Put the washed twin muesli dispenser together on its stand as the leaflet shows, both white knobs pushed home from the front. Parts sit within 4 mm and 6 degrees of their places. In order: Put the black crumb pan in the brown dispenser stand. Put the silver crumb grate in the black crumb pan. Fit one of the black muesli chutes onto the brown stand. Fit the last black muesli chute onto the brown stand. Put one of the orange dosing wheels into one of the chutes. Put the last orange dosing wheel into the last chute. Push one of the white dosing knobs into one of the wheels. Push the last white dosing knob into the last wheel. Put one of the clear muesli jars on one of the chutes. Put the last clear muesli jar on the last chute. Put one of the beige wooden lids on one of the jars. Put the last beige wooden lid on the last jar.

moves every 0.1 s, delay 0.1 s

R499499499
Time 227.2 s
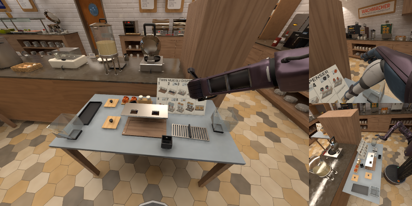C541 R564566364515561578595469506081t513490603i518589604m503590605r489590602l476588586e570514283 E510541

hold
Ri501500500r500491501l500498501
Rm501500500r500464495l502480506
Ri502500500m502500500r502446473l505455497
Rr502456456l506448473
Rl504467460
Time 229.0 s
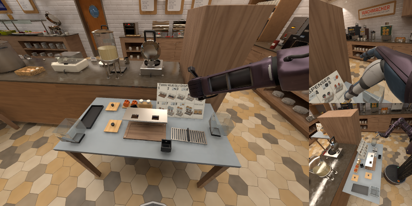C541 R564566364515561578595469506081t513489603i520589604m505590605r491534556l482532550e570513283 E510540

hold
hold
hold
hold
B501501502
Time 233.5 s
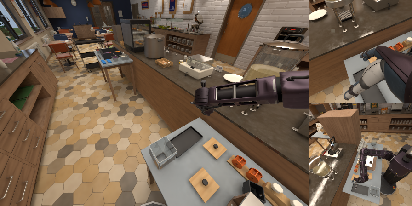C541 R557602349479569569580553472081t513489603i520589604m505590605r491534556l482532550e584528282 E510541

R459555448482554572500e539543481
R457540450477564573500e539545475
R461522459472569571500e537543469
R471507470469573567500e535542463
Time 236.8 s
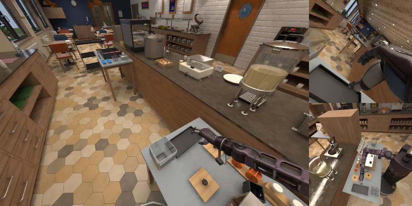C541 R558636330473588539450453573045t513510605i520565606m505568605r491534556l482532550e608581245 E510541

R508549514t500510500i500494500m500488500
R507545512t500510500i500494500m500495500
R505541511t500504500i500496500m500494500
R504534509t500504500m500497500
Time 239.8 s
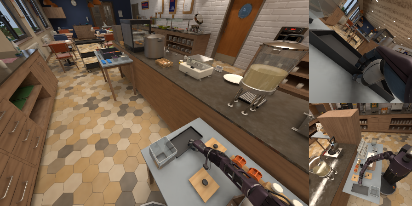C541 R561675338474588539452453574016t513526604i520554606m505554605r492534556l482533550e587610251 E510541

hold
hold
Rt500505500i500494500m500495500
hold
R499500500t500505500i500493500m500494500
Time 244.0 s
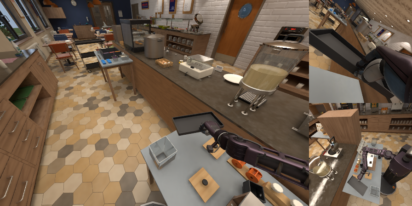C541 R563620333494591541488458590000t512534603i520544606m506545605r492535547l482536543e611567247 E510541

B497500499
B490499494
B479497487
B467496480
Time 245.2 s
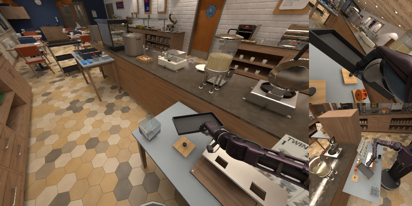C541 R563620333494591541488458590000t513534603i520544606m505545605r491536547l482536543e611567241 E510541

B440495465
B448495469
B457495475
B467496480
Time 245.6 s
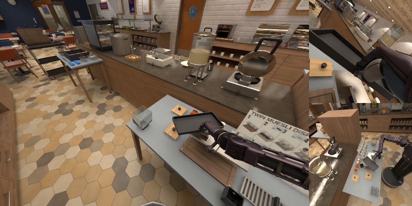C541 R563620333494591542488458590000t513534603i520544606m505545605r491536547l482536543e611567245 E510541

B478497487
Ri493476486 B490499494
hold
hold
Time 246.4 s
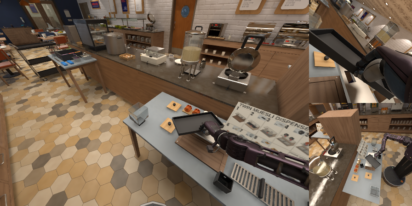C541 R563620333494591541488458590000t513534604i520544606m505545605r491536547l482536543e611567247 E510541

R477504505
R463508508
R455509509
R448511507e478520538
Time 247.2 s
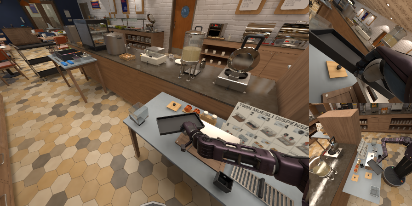C541 R533627337494591541488458590000t513534604i520544606m505545605r491536547l482536543e596581270 E510541

R449515491e465525524
R455518489e468524518
R464522488e471524511
R477529487500504500500e476527502
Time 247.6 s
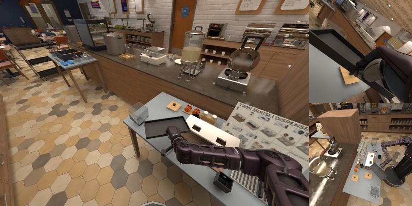C541 R514634334494591541488458590000t513534604i520544606m505545605r491536547l482536543e583591278 E510541

R488533486499508500500e479528496
R500531488499511500500e485525492
R509526490499513500500e492524486
R519522492499514500500e498524477
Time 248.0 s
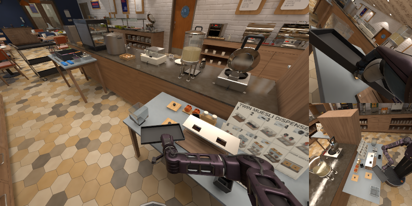C541 R511646329498591541498459591000t513534604i520544606m505545605r491536547l482536543e577601275 E510541

R527520492498515500500e502526470
R536518493498517500500e506526463
R544516493498519500500e506526457
R550514493498520501500e506523455
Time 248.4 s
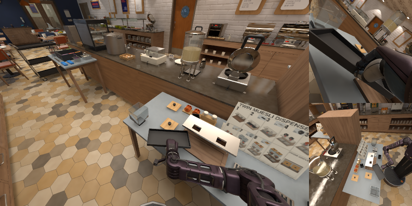C541 R523654326506593537517463591000t513534604i520544606m505545605r491536547l482536543e579610262 E510541

R553512493498520500500e506517458
R554510494499520500500t507537475e506511465
R554509494499520500500e506506470
R551508495499519501500e506504477
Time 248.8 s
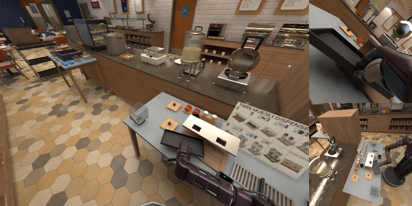C541 R544659324514594531541466584000t513534604i520544606m505544605r491536547l482536543e581616247 E510541

R546508495499517501500e505502482
R539507496499515501500e502502486
R530505497499512500500e500503489
R520504498499509500500e497504493
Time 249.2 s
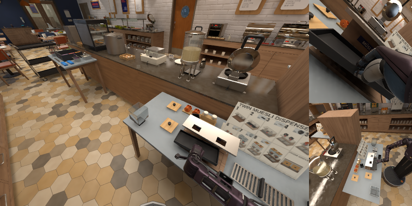C541 R561662322518595525560469574000t513534604i520544606m505545605r491536547l482536543e583616241 E510541

R511502499500506500500e496504495
R505501499e496504496
R502500499501502499500e496504496
Re497503497
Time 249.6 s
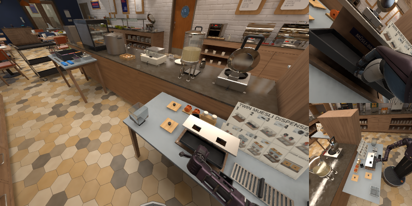C541 R566663322520595523565469570000t513534604i520544606m505545605r491536547l482536543e581618240 E510541

hold
hold
hold
hold
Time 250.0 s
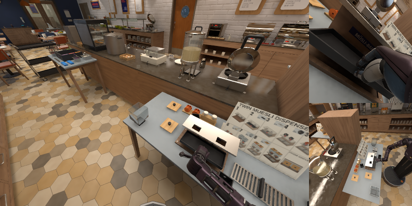C541 R566664321520595523565469569000t513534604i520544606m505544605r491536547l482536543e581618239 E510541

R498498502499500500500
R497498503498499500500e495504500
R497504503e490508496
R498511500e486510492
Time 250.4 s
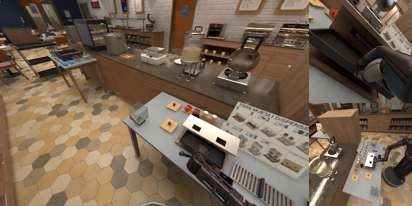C541 R566663322520596522565470570000t513534604i520544606m505545605r491536547l482536543e579620239 E510541

R499514499e487509493
R500512499e489507494
R500510501e491506496
R501507503e492505498
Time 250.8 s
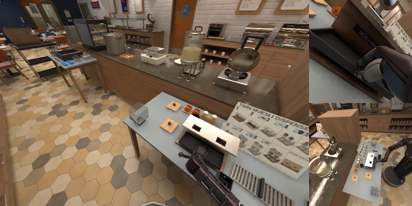C541 R566669322520596522565471570000t513534604i520544606m505545605r491536547l482536543e574623237 E510541

R502505504i493475485m498479484e493504499
R504502504e494503499
R504501504
R503501504
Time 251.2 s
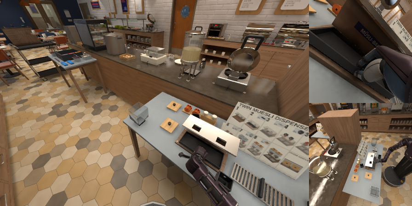C541 R567671324520596522565470570000t513534604i520543605m505544605r491536547l482536543e572624237 E510541

R501502503
R499503501
R498504499
R498504498
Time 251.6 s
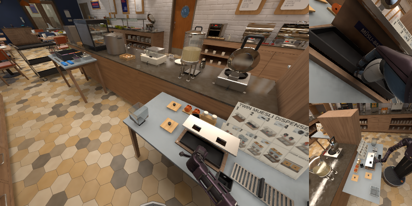C541 R568672325520595522565470570000t513534604i520543605m505544605r491536547l482536543e572624237 E510541

R499503499
R499502499
hold
hold
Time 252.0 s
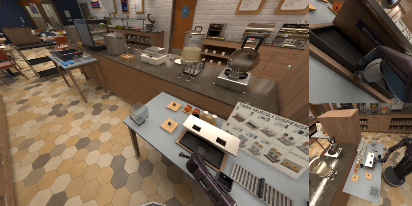C541 R568673324520595522565470570000t513534604i520543605m505544604r491536547l482536543e571624237 E510541

R499500500499500500500t503521490i497487494m499489493
Rt500499500i500499500m500499500
Rt500498500i500502500m501502500
Rt501496500i501504500m501504500
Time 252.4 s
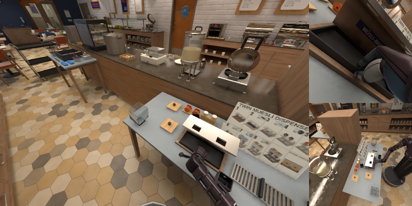C541 R568673325520596521565471570001t512532604i519545606m505546605r491536547l482536543e571624237 E510541

Rt501493500i501511500m501506499r500500501l500499501
Rt500492501i500509499m500507500r500499504l501498503
Rt500492501i500505499m500504500r500499503l501498505
Rt500492502i500500499r500499505l500499503
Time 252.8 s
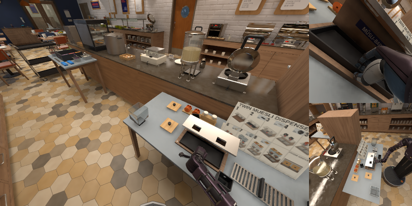C541 R568673325520596521565471570012t513529603i520554605m505553605r491535550l482534545e571624237 E510541

R499499500t500492502i500498500r500500503
R499495500t500492502l500500501
R499490500t500492502r500500502l500500501
R499483500t500496501
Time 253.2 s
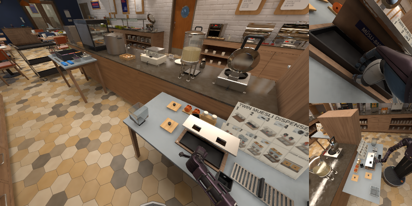C541 R567671324520596521565471571018t513522605i520552605m505553605r491535553l482533547e572624237 E510541

R501480498t500503500l500500501e502500494
R505481494499498499500t500505499l501500501e501501488
R509484489497494496500t500505499r500499501l501500501e503500482
R513485485496490493500l501500501e513495480
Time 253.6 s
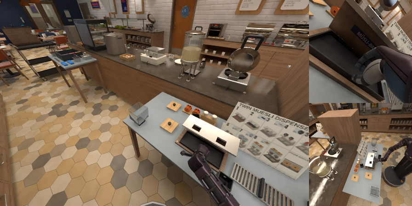C541 R569664322521596520562471573015t513525605i520552605m505553605r491534555l482533549e573624233 E510541

R515486482495487491500l500500501
R518486480493485491500
R519487480493485490500
R519488481493485490500
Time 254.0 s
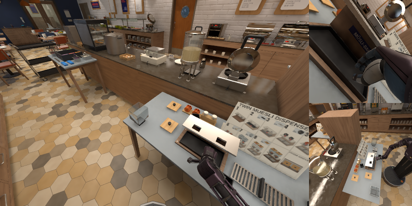C541 R576659315529594517544471585014t513526604i520552605m505553605r491534555l482533549e583618226 E510541

R519488481493486491500
R519489482493486492500
R519491483494487492500
R519493483494487491500
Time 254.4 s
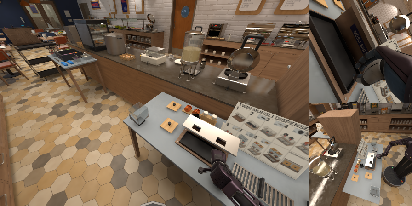C541 R584655308537592515523475594014t513526604i520552605m505553605r491534555l482533549e595607220 E510541

R520495484494488492500
R521496483494487492500
R522498483494487492500
R523499482494486491500
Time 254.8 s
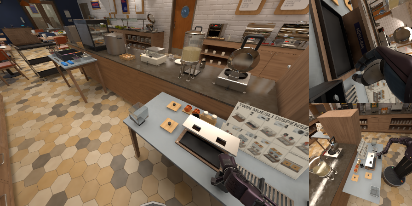C541 R592653301544589515504481598014t513526604i520552605m505553605r491534555l482533549e603594216 E510541

R525501482493486491500
R526502481493486491500
R527504482493487491500
R529505482493486491500
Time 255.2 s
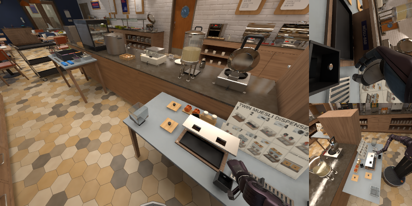C541 R603654294551584517484490598014t513526604i520552605m505553605r491534555l482533549e609581214 E510541

R531506481493485490500
R533506481493485490500
R535507481493484490500
R536507482492484490500
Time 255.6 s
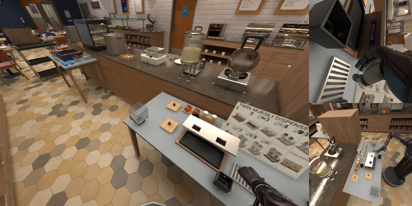C541 R616656287558579521464502593014t513526604i520552605m505553605r491534555l482533549e612570214 E510541

R535507482492485490500
R533507483493487491500
R529507485494488492500
R524508488496490494500
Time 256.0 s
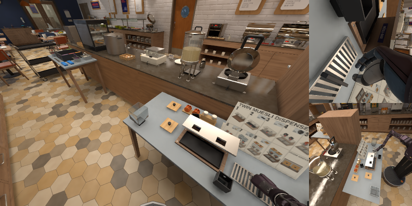C541 R629659280563573525448516584014t513526604i520552605m505553605r491534555l482533549e613565215 E510541

R518509491497493495500
R513511493
R507509497e497512496
R502505499e499507500
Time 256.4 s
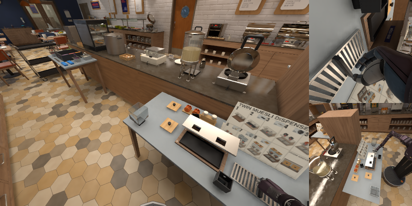C541 R635663277564572527444520580014t513526604i520552605m505553605r491534555l482533549e612569213 E510541

Re500502501
hold
hold
R498507501t500497500i500504500m500503500
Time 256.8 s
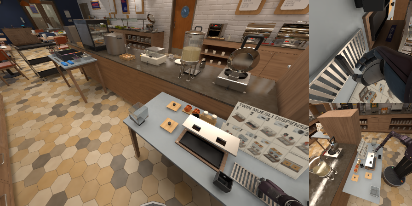C541 R635663277565571527444520580014t513526604i520552605m505553605r491534555l482533549e612569213 E510541

R498515501
R498519501
R498518501
R498514501
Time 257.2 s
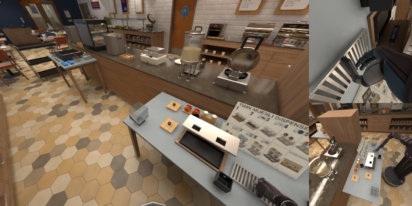C541 R635669278564571527444520580020t513523604i520556605m505556605r491534555l482533549e609578211 E510541

R498510500499500500500
R499505500
hold
hold
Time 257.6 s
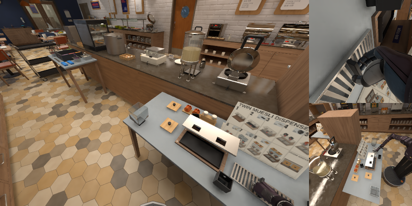C541 R635672278564572527444521580020t513523604i519555605m505556605r491534555l482533549e608582210 E510541

R499501500
Ri501501501
Rt501513499i499500500m498492499
Ri499494500
Rm499492499
Rt501511498i499494500m500492498
